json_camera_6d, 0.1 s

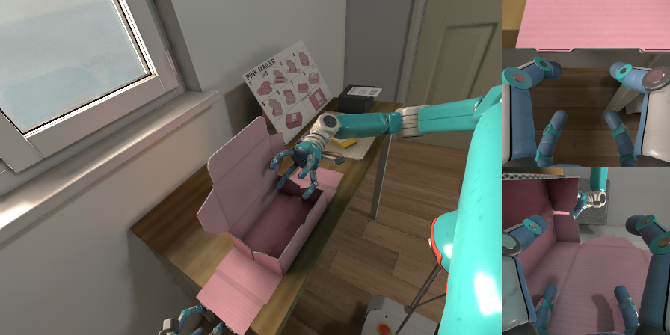R 99 34 616, -56 70 -45, -75 -66 -9, 99, tips 0 -56 123, 56 0 123, 0 56 123, -56 0 123. L -91 353 522, 60 -5 80, 67 -50 -54, 65, tips 0 39 123, 40 0 123, 0 -40 123, -39 0 123. Base. Camera 1273, -20 -76 -61
{"right": {"position": [0.099, 0.034, 0.616], "rotation": [0.361, -0.289, -0.887, -0.749, -0.656, -0.091], "gripper": 0.099, "thumb": [0.000, -0.056, 0.123], "index": [0.056, 0.000, 0.123], "middle": [0.000, 0.056, 0.123], "ring": [-0.056, 0.000, 0.123]}, "left": {"position": [-0.091, 0.353, 0.522], "rotation": [-0.431, -0.862, 0.267, 0.673, -0.504, -0.542], "gripper": 0.065, "thumb": [0.000, 0.039, 0.123], "index": [0.040, 0.000, 0.123], "middle": [0.000, -0.040, 0.123], "ring": [-0.039, 0.000, 0.123]}, "base": [0.000, 0.000, 0.000]}

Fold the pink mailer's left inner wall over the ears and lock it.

{"right": {"position": [0.100, 0.044, 0.622], "rotation": [0.364, -0.301, -0.881, -0.745, -0.663, -0.081], "gripper": 0.102, "thumb": [0.000, -0.059, 0.123], "index": [0.056, 0.000, 0.123], "middle": [0.000, 0.056, 0.123], "ring": [-0.061, 0.000, 0.122]}, "left": {"position": [-0.087, 0.332, 0.520], "rotation": [-0.436, -0.863, 0.256, 0.669, -0.501, -0.549], "gripper": 0.065, "thumb": [0.000, 0.039, 0.123], "index": [0.040, 0.000, 0.123], "middle": [0.000, -0.039, 0.123], "ring": [-0.040, 0.000, 0.124]}, "base": [0.000, 0.000, 0.000]}
